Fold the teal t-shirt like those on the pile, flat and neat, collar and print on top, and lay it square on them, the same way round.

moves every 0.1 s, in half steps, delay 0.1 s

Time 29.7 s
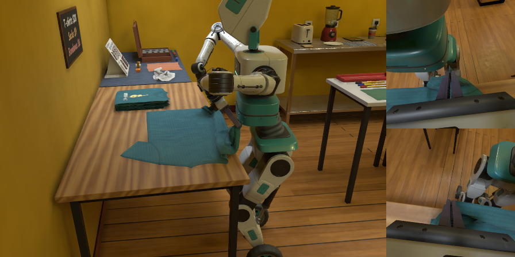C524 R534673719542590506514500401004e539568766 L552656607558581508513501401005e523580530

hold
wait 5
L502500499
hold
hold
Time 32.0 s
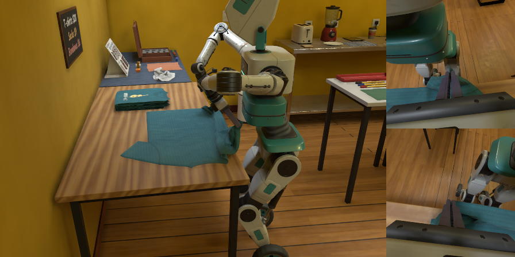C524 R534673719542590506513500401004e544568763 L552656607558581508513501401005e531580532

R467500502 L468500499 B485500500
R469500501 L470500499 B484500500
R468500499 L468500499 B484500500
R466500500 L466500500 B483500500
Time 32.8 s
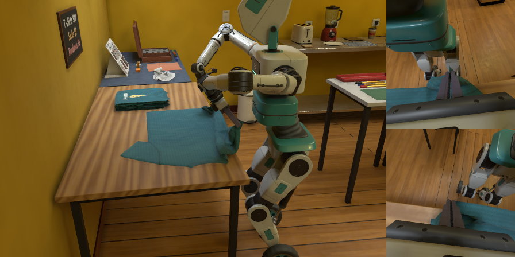C524 R534673719542590506513500401004e550569757 L552656607558581508513501401005e542581535

R470500499 L471500501 B485500500
R473500500 L473500500 B486500500
R475500501 L473500500 B487500500
R475500500 L475502500 B488500500
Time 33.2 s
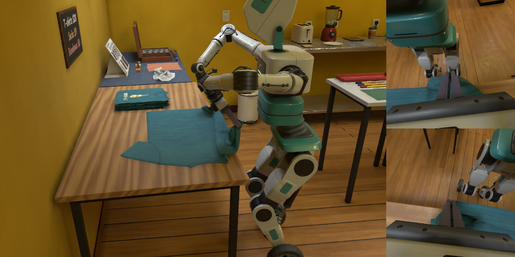C524 R535673719542590506513500401004e554570755 L552656607558581508513501401005e546581537

R477500499 L479500500 B489500500
R481500500 L481500500 B490500500
R484500501 L484500501 B491500500
R485500500 L485500500 B493500500
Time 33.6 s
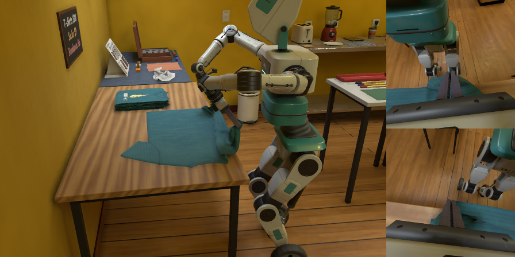C524 R534673719542590506513500401004e556571752 L552656607558581508513501401005e550582539

R490500501 L489500499 B494500500
R492500500 L492500500 B496500500
R494500500 L494500500 B497500500
hold
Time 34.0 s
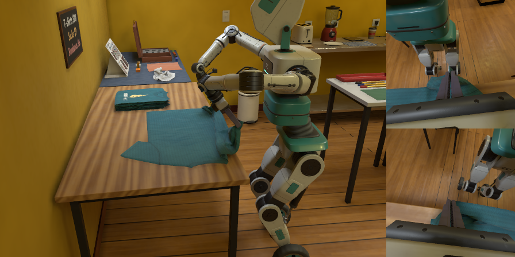C524 R535673719542590506513500401004e558571751 L553656607558581508513501401005e552582540

hold
hold
R502500499 L506500500
R504500501 L515502502501500502500
R509500501499500503500 L524502503499500504500
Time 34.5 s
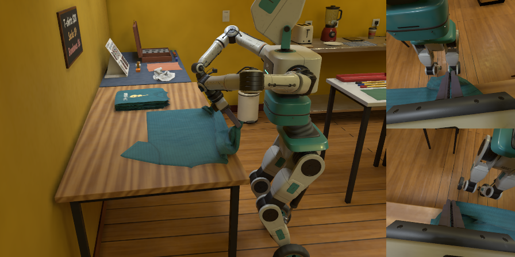C524 R535673719542590506513500401004e558571751 L553656607558581508513501401005e552582540

R511500501499500504500 L533504504
R513500500 L540506506499500504500
R513500500499500504500 L544508505499500504500
R513500500499500504500 L542510506499500504500
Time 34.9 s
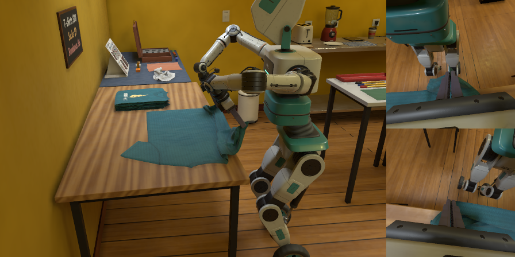C524 R537673719540591506514500401004e560570753 L560657608556583508513501401005e554582538

R515500502499500504500 L544510507497500505500e506492494
R513500502 L544512507498500507500e506486498
R513500502501500502500 L542514506500500506500
R515502502501500502500 L542516506500500506500
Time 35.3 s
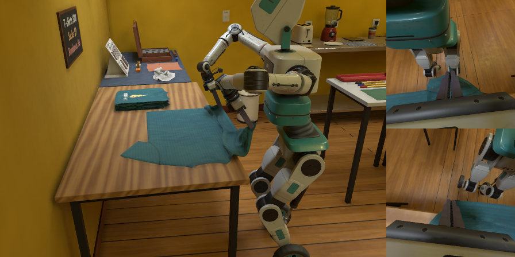C524 R540673719537593505514500401004e563569756 L568659609552585507513500401005e555580536

R515502502499500503500 L540518506498500507500
R513502502499500503500 L540518506499500509500
R513502502 L540520506500500508500
R513502500501500502500 L537520505500500506500
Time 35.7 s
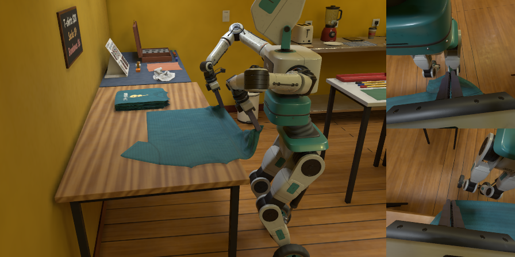C524 R543674720536593505514500401004e566569758 L577663611548588506513500401005e555580536

R509502501 L531518505499500504500
R507502502501500502500 L523514505499500504500
R505502503 L516510503
L508506500
